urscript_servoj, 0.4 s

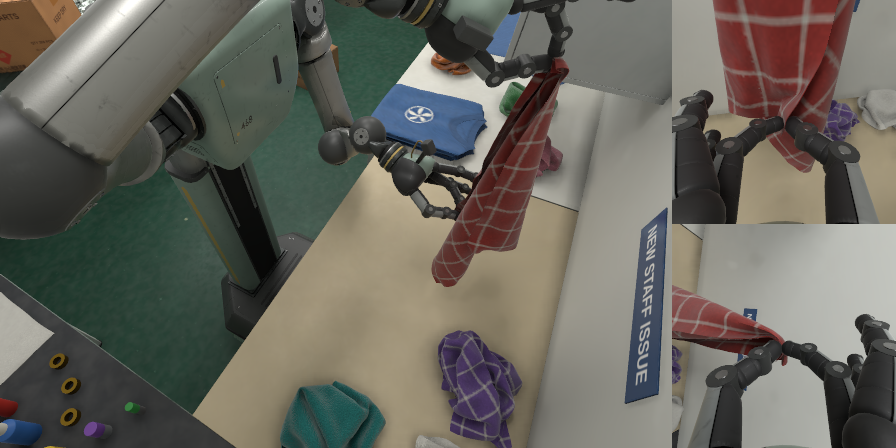R joints 130 36 -83 110 -65 -9 143, 597 -17 1371, 79 44 -42, 37 21 91, 0, tips 0 -11 144, 23 78 145, 0 5 144, -23 78 145. L joints 15 6 -54 130 71 -57 51, 560 19 1026, 93 -20 -31, -22 -97 -5, 0, tips 0 10 144, 23 -78 145, 0 -7 145, -23 -78 145. Torso joints 706. Base. Camera 590 -464 1592, -32 49 -81, 87 49 -4
servoj([2.2757, 0.6357, -1.4493, 1.9249, -1.1313, -0.1600, 2.5008]) # right
rq_move(255) # right
set_thumb([0.000, -0.011, 0.144]) # right
set_index([0.023, 0.078, 0.145]) # right
set_middle([0.000, 0.005, 0.144]) # right
set_ring([-0.023, 0.078, 0.145]) # right
servoj([0.2703, 0.0964, -0.9461, 2.2736, 1.2335, -0.9882, 0.8940]) # left
rq_move(255) # left
set_thumb([0.000, 0.010, 0.144]) # left
set_index([0.023, -0.078, 0.145]) # left
set_middle([0.000, -0.007, 0.145]) # left
set_ring([-0.023, -0.078, 0.145]) # left
set_torso([0.706])
set_base([0.000, 0.000, 0.0000])

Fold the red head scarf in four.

servoj([2.2593, 0.6797, -1.4508, 1.9352, -1.1329, -0.1160, 2.4559]) # right
set_thumb([0.000, 0.010, 0.133]) # right
set_index([0.023, 0.079, 0.145]) # right
set_middle([0.000, -0.022, 0.127]) # right
servoj([0.2382, 0.3168, -0.7624, 2.3746, 0.6771, -1.1585, 1.2294]) # left
set_thumb([0.000, -0.011, 0.132]) # left
set_middle([0.000, 0.023, 0.126]) # left
set_base([0.000, 0.000, -0.0004])
